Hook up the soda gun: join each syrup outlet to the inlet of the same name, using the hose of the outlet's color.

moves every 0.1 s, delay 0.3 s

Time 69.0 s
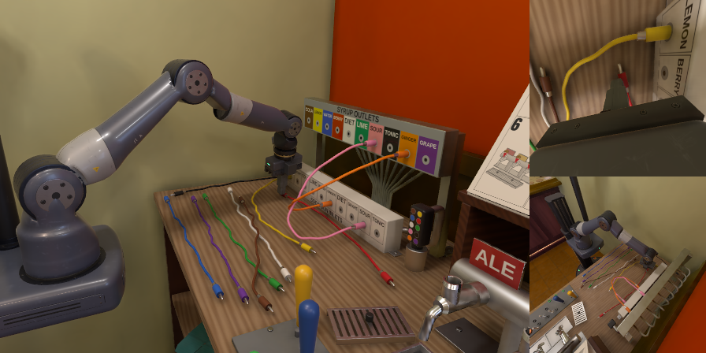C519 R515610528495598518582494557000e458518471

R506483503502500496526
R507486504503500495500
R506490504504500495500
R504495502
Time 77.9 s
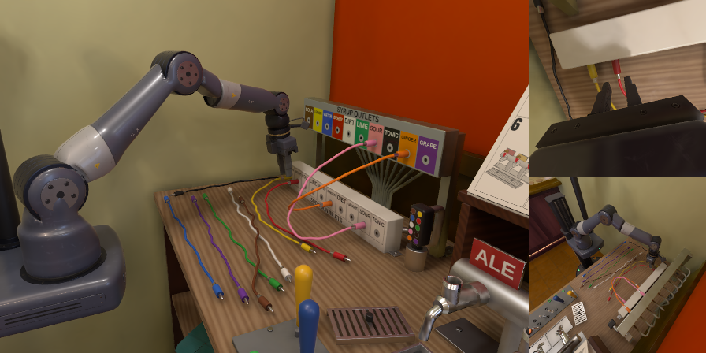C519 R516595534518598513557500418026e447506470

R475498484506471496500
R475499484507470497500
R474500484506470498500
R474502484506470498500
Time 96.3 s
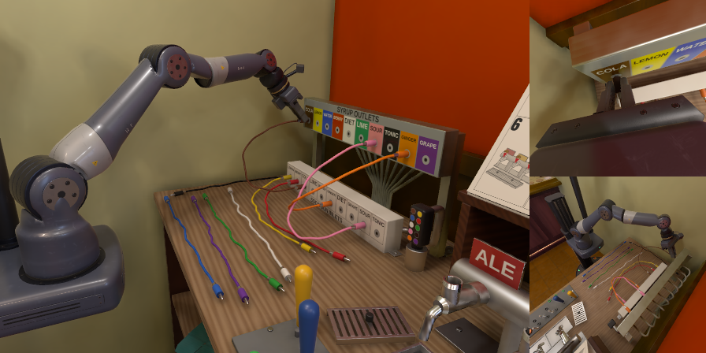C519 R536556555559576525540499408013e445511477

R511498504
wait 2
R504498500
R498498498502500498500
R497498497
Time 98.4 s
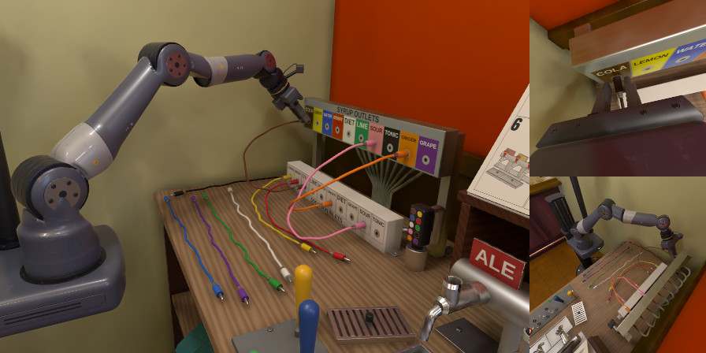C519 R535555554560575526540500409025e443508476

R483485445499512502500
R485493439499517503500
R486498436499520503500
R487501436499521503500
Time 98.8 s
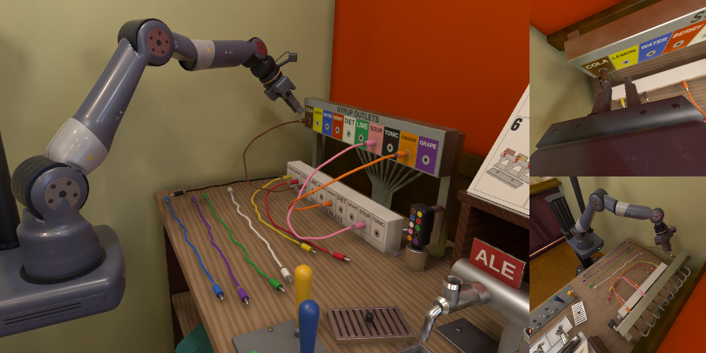C519 R528547538562576520531500405025e434494464

R487503435499521503500
R487502436500521503500
R487502435500522503500
R487503435500522503500
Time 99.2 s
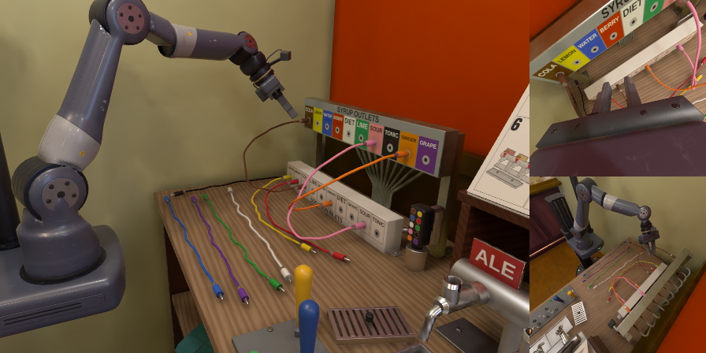C519 R522547511562578501502499400025e426484452

R488504437500521503500
R489506437500521503500
R490510438500521503500
R491515439501521502500
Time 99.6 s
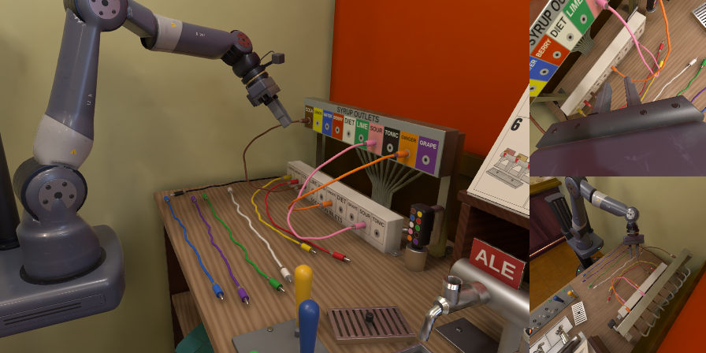C519 R516548483556581482470500405025e420479442

R493521442501520502500
R495526443501521503500
R498533447501521503500
R500537452502520502500
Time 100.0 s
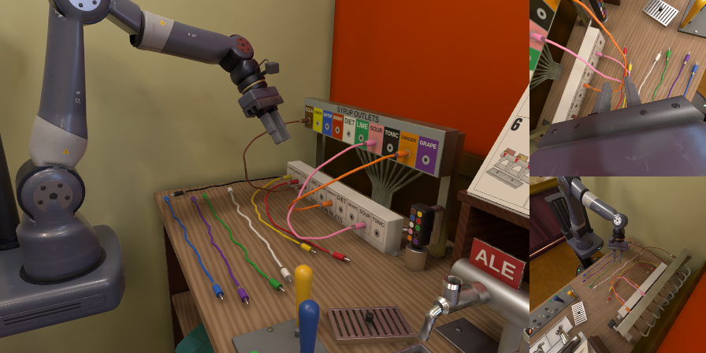C519 R512555457546583468443500418025e417477435

R502541456502520501500
R502545458501520501500
R503547462501519502500
R502548466502518501500
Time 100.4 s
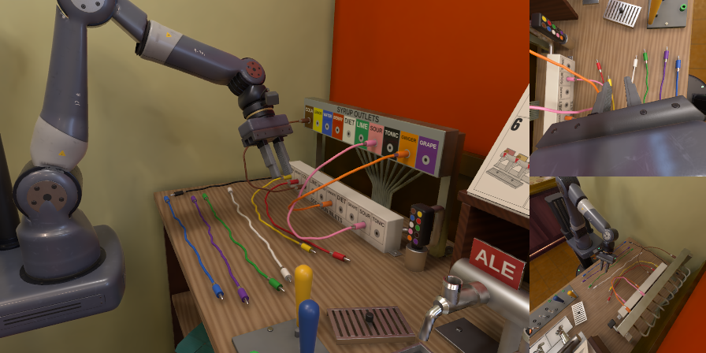C519 R512571435531585458420499440025e425479434

R502543476502513500500
R500539483501509500500
R500528492
R499519497500501500500
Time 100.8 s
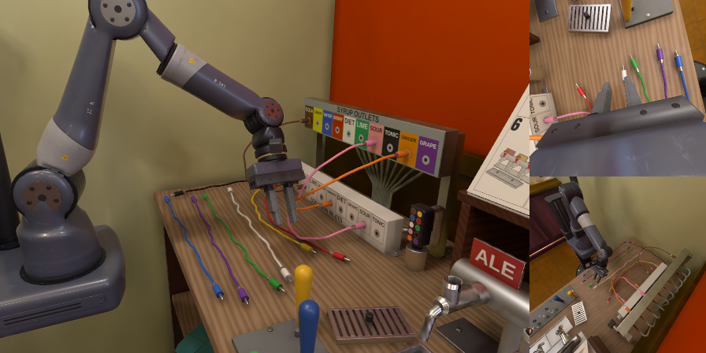C519 R513592421518587454407499462025e440486433

R499509500
hold
hold
hold
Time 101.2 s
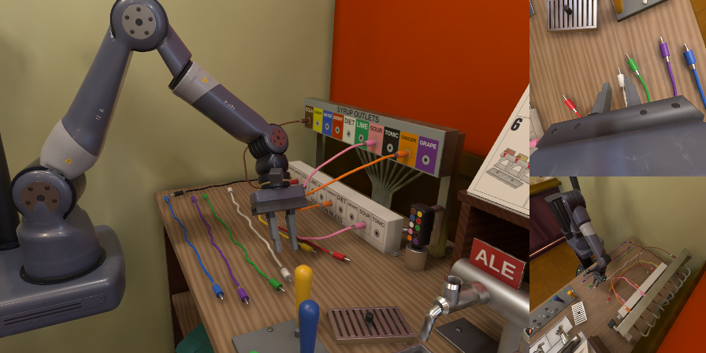C519 R513601419516587453406499466025e446489434

hold
hold
R500500501
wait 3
R499503497500501500494
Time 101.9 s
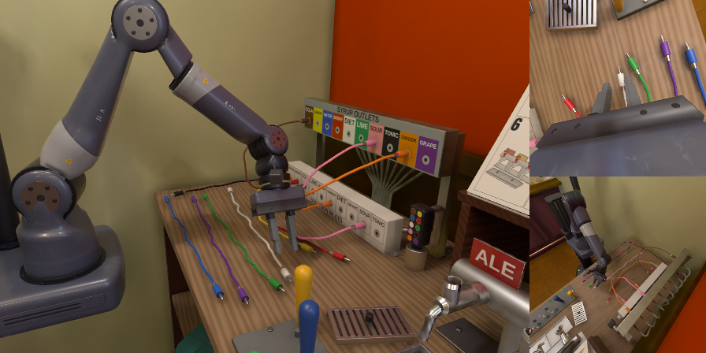C519 R513601420516587453406499466025e446490434

R498508496500502500500
R498514495500504500500
R498518494500506500500
R499518496
R499515498
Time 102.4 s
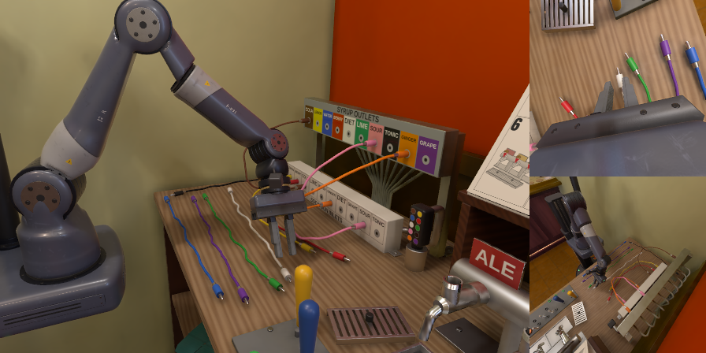C519 R512604418514587453405499469019e448491434

R499510499
R499506499
R499503499
hold
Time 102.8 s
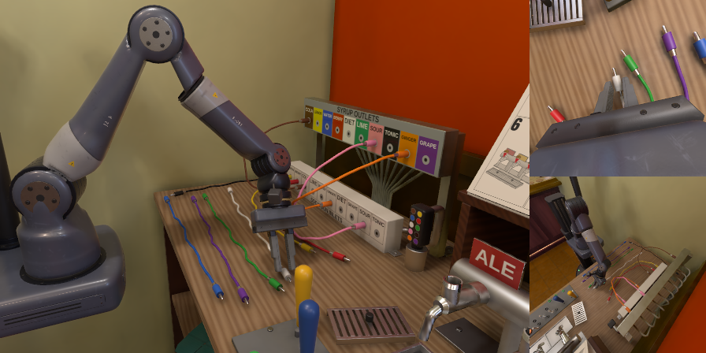C519 R512611417513587452404499472019e453495435

hold
R500499500500500500481
hold
hold
hold
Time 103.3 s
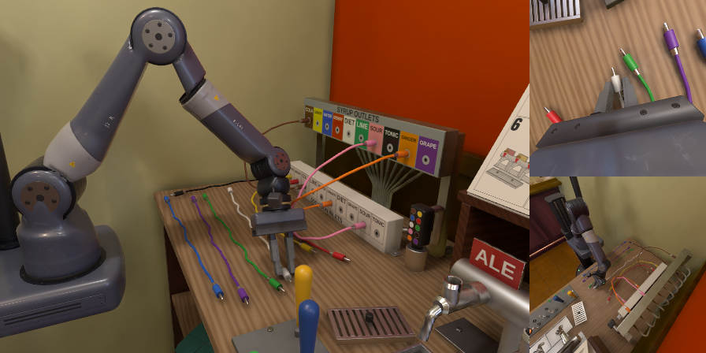C519 R512612417513587452404499472019e453495435

hold
hold
R499489500
R498478501501498500500
R493469505503489501500
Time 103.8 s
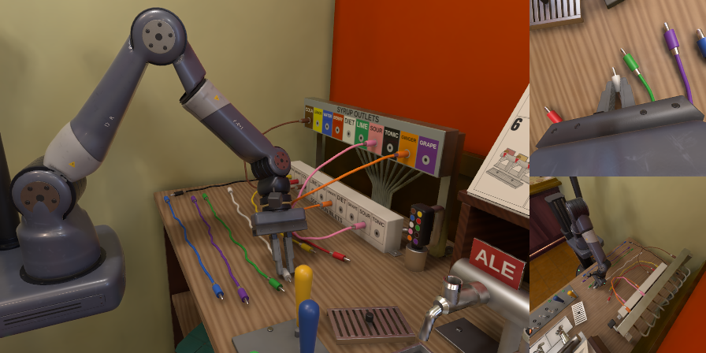C519 R512612417513587452404499472013e453495435

R487464509505480502500
R479469516506474503500
R474479521505471503500
R470487524504470503500
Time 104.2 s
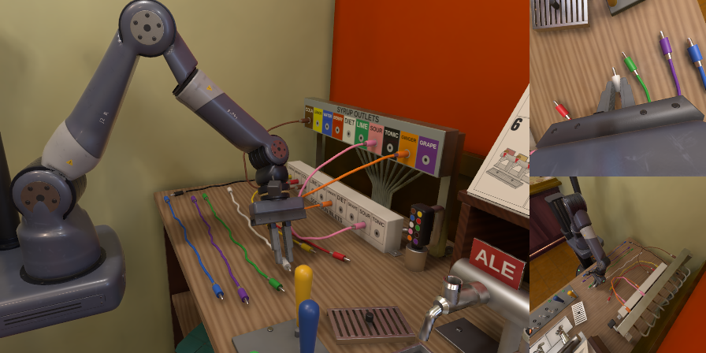C519 R511602419517588457408499461013e441487432

R468492527504470503500
R469496530502470503500
R473497533501470502500
R484496538501469500500
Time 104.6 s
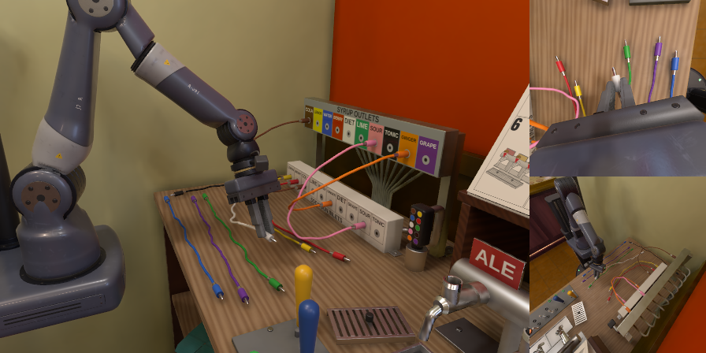C519 R499593429529592473433499426013e423478430

R497495541500470499500
R511495540500470497500
R521495538500470496500
R528495533501470494500
